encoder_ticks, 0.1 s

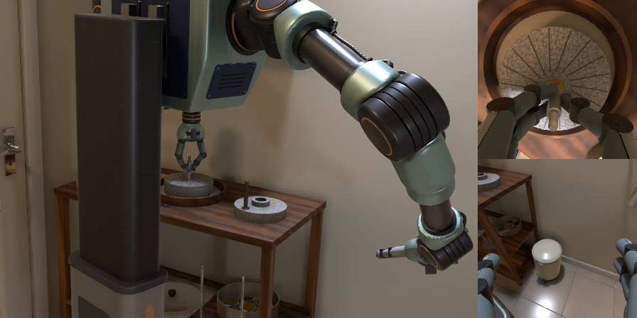R joints -50 65 95 1 30 126, 356 -411 988, 72 51 -47, 61 -79 7, 126, tips 0 -75 146, 12 74 147, -12 74 147. L joints 22 29 69 27 -93 141, 512 461 957, 0 0 -100, 88 -48 0, 2, tips 0 10 145, 12 -8 146, -12 -9 147. Torso joints 904. Base. Camera -772 -912 1490, 72 65 -26, 68 -73 5
1479,2784,3125,2055,2391,3481,126,0,-75,146,12,74,147,-12,74,147,2295,2378,2829,2356,992,3655,2,0,10,145,12,-8,146,-12,-9,147,904,0,0,2048

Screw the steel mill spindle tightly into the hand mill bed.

1479,2784,3125,2055,2391,3481,126,0,-75,146,12,74,147,-12,74,147,2293,2378,2832,2354,989,3344,0,0,0,140,12,0,143,-12,1,143,904,0,0,2048
